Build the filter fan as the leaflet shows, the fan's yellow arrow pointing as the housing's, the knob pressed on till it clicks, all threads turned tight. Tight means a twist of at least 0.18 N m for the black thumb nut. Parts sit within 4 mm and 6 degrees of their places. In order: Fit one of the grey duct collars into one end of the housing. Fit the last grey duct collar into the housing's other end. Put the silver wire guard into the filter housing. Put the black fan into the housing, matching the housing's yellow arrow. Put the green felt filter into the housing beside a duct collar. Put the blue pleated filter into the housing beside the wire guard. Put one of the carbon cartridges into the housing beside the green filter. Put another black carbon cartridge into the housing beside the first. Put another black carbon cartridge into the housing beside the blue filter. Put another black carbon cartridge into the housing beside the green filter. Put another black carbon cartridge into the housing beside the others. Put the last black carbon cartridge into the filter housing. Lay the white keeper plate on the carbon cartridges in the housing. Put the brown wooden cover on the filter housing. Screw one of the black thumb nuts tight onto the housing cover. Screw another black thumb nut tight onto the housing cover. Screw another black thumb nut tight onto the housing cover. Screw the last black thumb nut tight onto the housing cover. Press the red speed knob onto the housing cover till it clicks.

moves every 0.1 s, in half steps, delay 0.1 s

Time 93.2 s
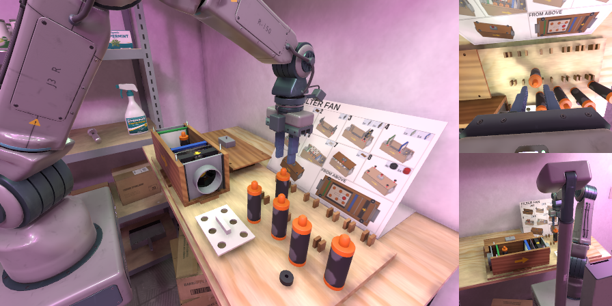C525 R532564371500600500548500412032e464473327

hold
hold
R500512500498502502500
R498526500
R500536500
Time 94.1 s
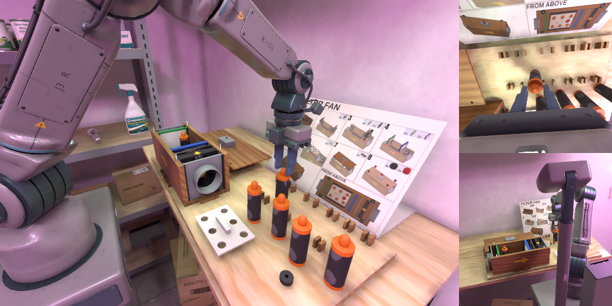C525 R532573371499600499548499412032e467476327

hold
hold
hold
R500498500500500500468
hold
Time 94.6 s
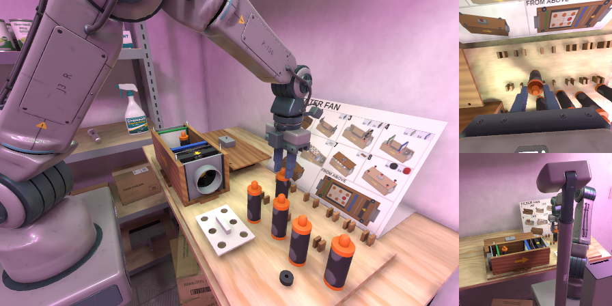C525 R532574371499600499548499412032e468476328

R500500500
hold
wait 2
R500480500
R500456500
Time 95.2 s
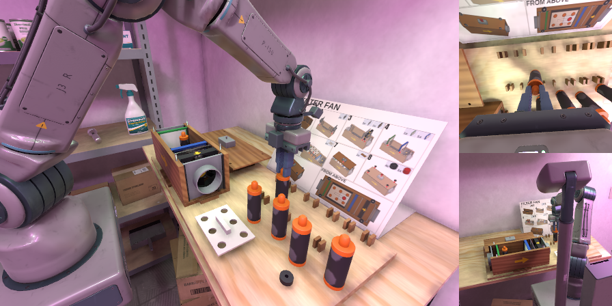C525 R532574371499600499548499412015e468476328

R500426500
R500406500
R500392500e469476494
R498392500
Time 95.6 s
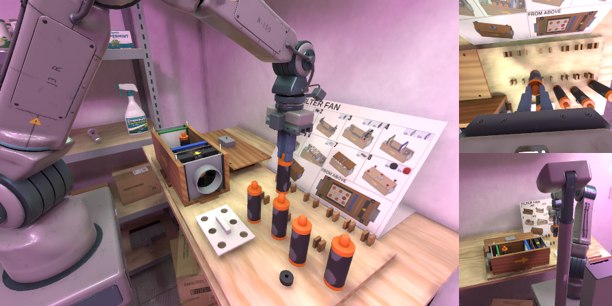C525 R532560371499600499548499412015e463472328

R496394501
R489402511
R471420524500500498500
R453444538
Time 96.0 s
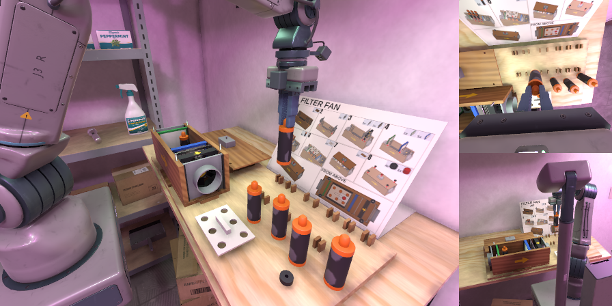C525 R531538372499600499548499412015e457468328

R432468554503500496500
R421488564503500496500
R416498568503500496500
R414500567503500496500
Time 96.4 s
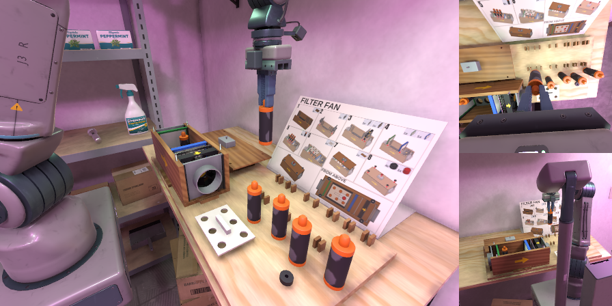C525 R518530382502600500548499412015e446462331

R416500568503500496500
R414498567503500496500e458486513
R416498568503500496500
R416500568503500496500
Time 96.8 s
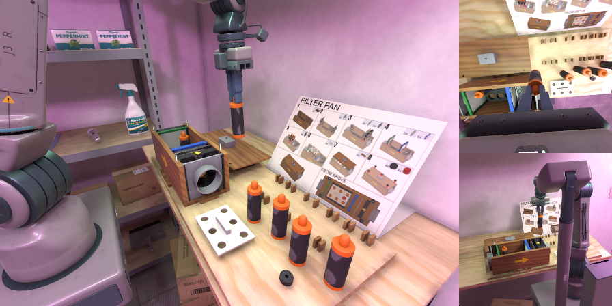C525 R500530397505600502547499412015e435458335

R414500569503498496500
R414500569
R416498568503500496500
R417500566504500497500
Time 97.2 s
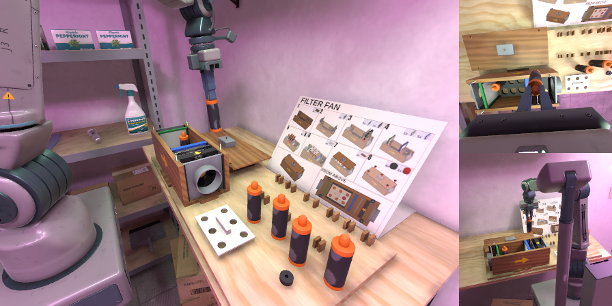C525 R482530412508600503548499412015e429457338

R414500567
R419500566503500496500
R430508557
R444516545502500498500
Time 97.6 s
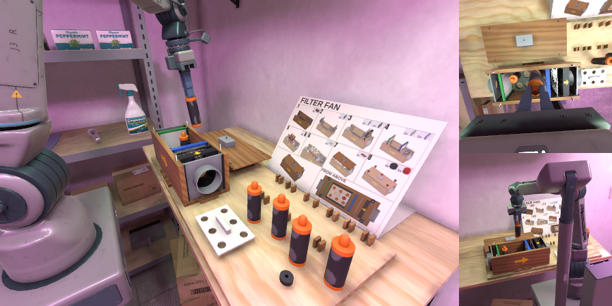C525 R465530426511599505548499412015e426457343

R466528528e516506514
R484534512e517506508
R496524503
hold
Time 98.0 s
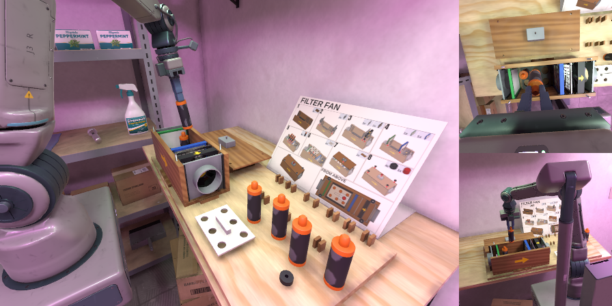C525 R456536433512599506548499412015e429458346

hold
hold
hold
R500500500500500498500
hold
